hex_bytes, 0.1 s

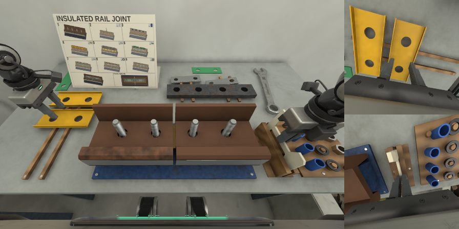R 337 359 182, 1 100 0, 100 -1 0, 5. L -425 376 306, -1 100 0, 0 0 -100, 40. Base. Head 0 53. Camera 444, 0 80 61, 100 0 0

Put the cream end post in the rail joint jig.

8008017CC800800800FF2800800800800800800A23800800800800800
